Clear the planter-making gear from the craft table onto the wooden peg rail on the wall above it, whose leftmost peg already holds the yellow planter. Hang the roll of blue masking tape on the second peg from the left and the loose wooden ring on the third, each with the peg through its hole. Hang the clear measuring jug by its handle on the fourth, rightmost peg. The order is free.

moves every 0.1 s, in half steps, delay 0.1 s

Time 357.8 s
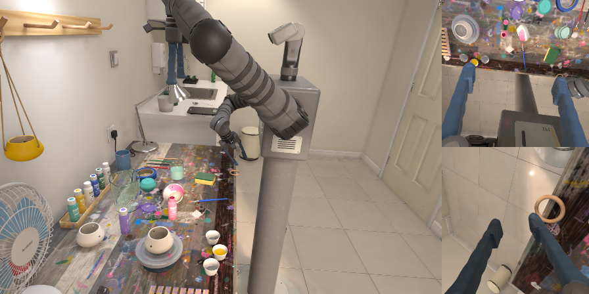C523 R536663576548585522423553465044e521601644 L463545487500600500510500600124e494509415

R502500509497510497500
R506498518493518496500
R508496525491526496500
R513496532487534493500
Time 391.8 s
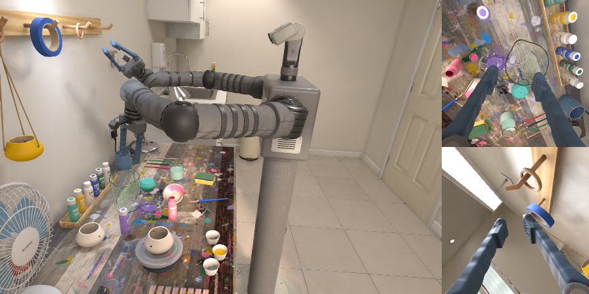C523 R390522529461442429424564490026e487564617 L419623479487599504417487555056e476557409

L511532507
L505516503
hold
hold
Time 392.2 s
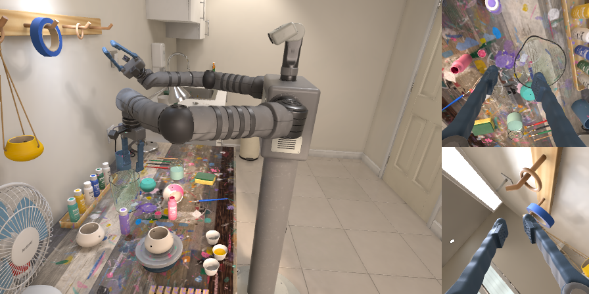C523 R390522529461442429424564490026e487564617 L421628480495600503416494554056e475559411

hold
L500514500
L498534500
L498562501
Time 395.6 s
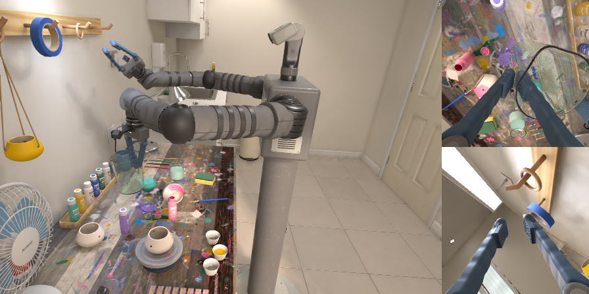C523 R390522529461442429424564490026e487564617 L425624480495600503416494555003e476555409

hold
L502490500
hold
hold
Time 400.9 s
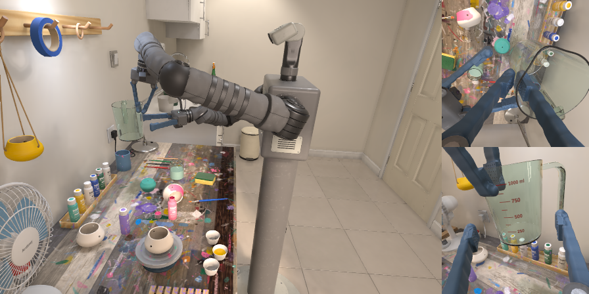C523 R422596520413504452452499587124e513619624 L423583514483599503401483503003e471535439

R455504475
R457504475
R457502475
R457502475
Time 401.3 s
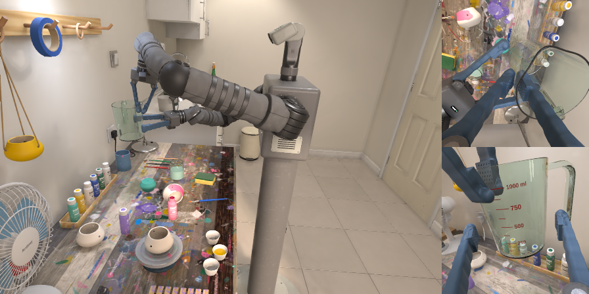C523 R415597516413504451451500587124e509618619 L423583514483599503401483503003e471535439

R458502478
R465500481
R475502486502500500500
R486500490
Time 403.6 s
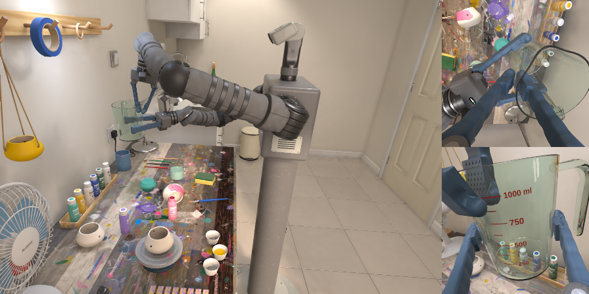C523 R408597513413505452451499587114e504616614 L423583513483599503401483503003e471535439

L500500500500500500540
L500500500500500500540
hold
hold
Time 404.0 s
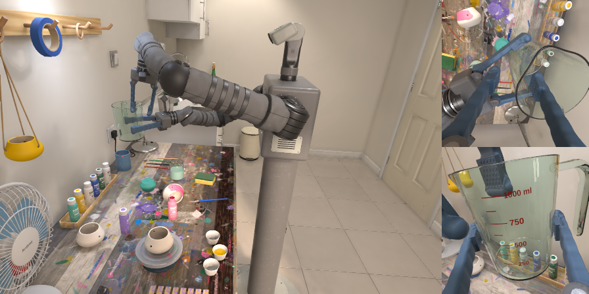C523 R408597513413505452451499587114e504617614 L423583514484599503401483503050e471535439

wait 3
L500496500
L502486499
L504470499
L509450498
L511436496
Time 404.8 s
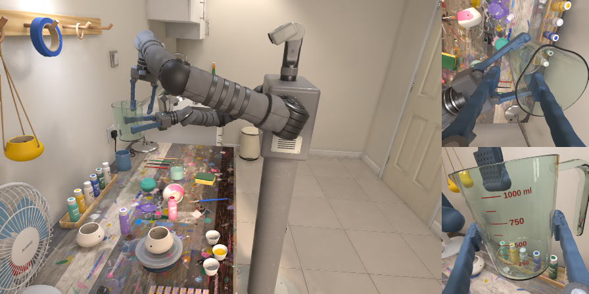C523 R408597513413505452451499587114e504617614 L423580513483599503401483503050e471533439

L514428491
L518430478
L523438454
L529448431
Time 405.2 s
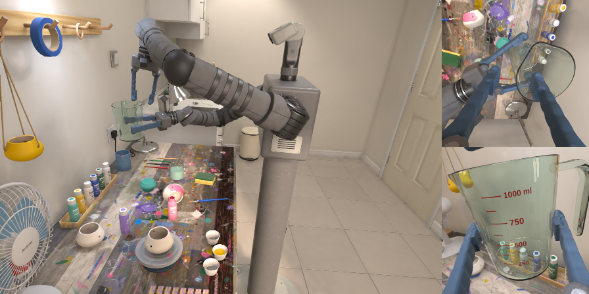C523 R408597513413505451451499587114e504617614 L426569511483599503401483503050e475526438

L538456410
L549458407
L562460414
R499494504500502500500 L568462432
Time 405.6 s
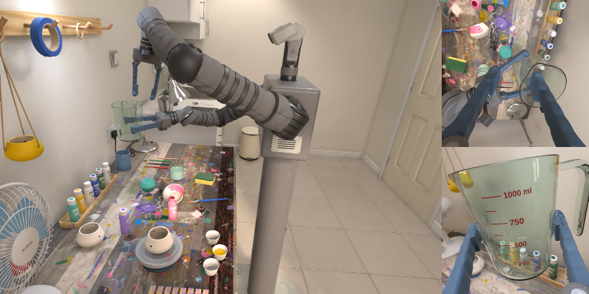C523 R408597513413505451451499587114e504616615 L432562497483598503402483503050e480522424

R498484510500504500500 L563468453
R493464519500508500500 L546478472
R489442528501510502500e485482501 L526486486
R484420539501516502500
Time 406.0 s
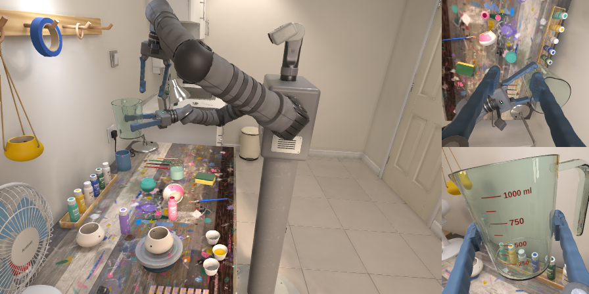C523 R407593515411505454454499589114e503615615 L441557491483599503402483503050e485520417

R480398551503520503500
R478382558503524503500
R475374562503524503500
R474372564503526503500
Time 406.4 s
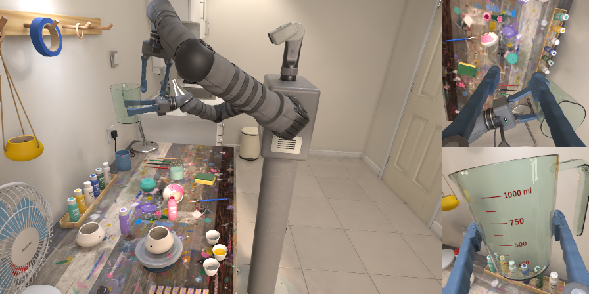C523 R404576523407504465464497593114e498608615 L441557490483599503401483503050e485520417

R474370566503526503500
R476370564503526503500
R476370564503526503500e461436482
R476370564503526505500
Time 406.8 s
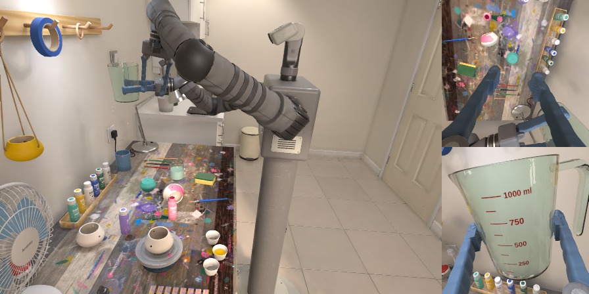C523 R400556533403503478478494597114e492597613 L441557490484599503401483503050e485520417

R476370566503526505500
R476370566501526504500
R476370564501526502500
R479378561501524502500
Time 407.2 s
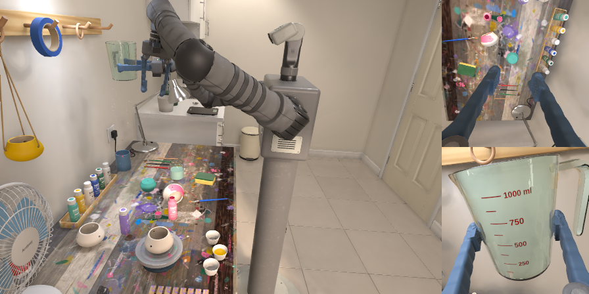C523 R396536544400502492492493599114e486586610 L441557490484599503401483503050e485520417

R481390553503522503500
R485412544503518503500
R490432535501514502500
R493456521
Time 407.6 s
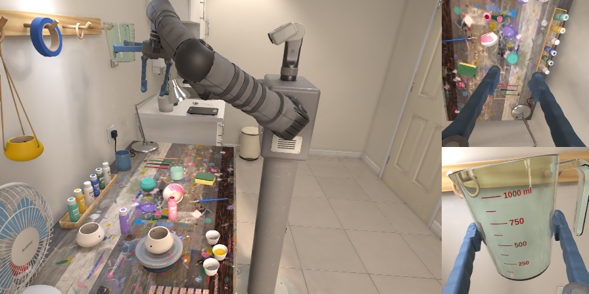C523 R393520551400501503503491600114e483575607 L441557490483599503401483503050e485520417

R497476512
hold
hold
hold
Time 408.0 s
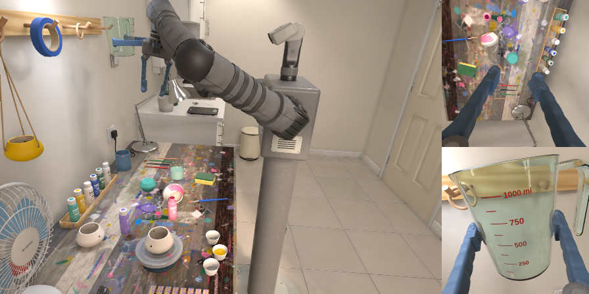C523 R393517553400500504504492600114e483573607 L441557490483599503401483503050e485520417

R489500502
R477500503502500500500
R456500504
R441500504502498499500
R433500505
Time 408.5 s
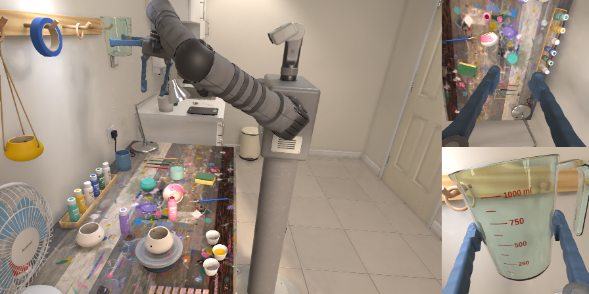C523 R387517553400501504504491599114e482571606 L441557490483599503401483503050e485520417

R431500504
R436500503500498500500
R440502502502498500500
R450502504504498501500
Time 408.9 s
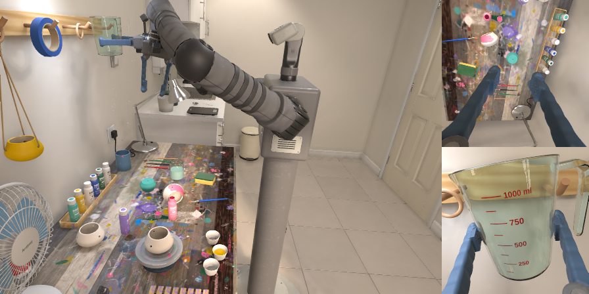C523 R377517554400501503503490599114e481568604 L441557490483599503401483503050e485520417

R457508508510498500500
R470518513518500500500
R481524518529500499500
R492530523535500498500
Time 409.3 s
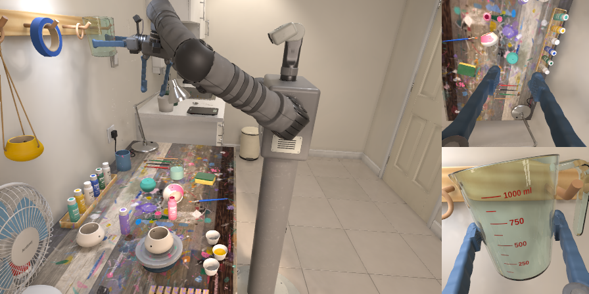C523 R371520556400501503503482598114e482567605 L441557490483599503401483503050e485520417

R496534524540500497500
R498536524542500498500
R498534526542500498500
R499532529542500498500
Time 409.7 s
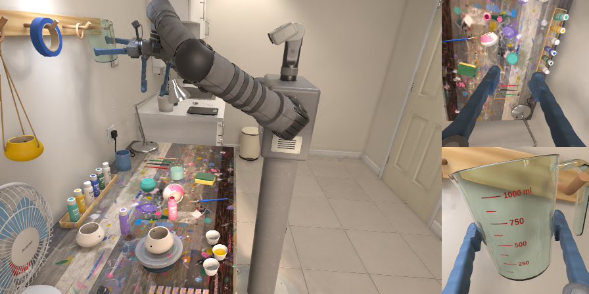C523 R370525559400501503503461592114e484567610 L441557490483599503401483503050e485520417

R501528531544500498500e516500535
R502522535544500496500
R501520537546500497500
R500514541546500497500
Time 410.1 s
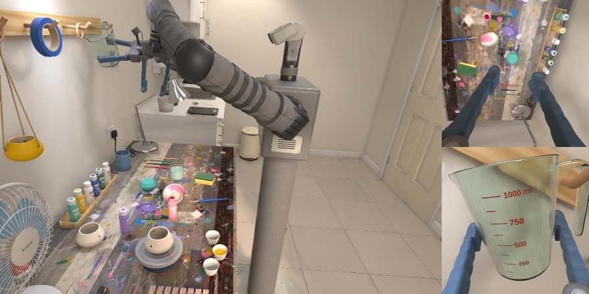C523 R370529565400502504502440580114e487566616 L441557490484599503401483503050e485520417

R501514539546498497500
R501514537542498498500
R500514533535500498500
R501514523525500500500
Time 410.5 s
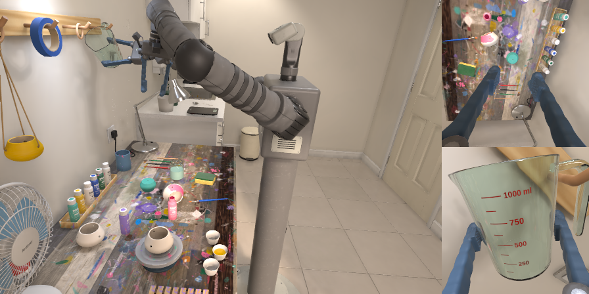C523 R371531571400502504501423563114e490564622 L441557490484599503401483503050e485520417

R501510515515500499500
R501506506
R501502504502500499510
R500502502
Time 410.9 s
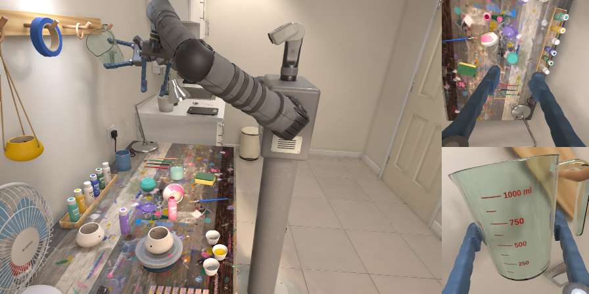C523 R371533572400502504500419558114e491563624 L441557490484599503401483503050e485520417

hold
hold
hold
hold
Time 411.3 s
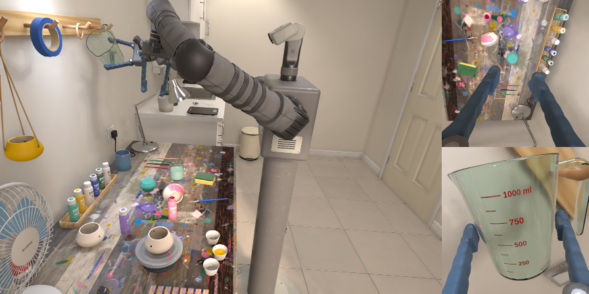C523 R371533573400503504500419558124e491563624 L441557490484599503401483503050e485520417

R502500499
R509500498
R521500499
R537498499
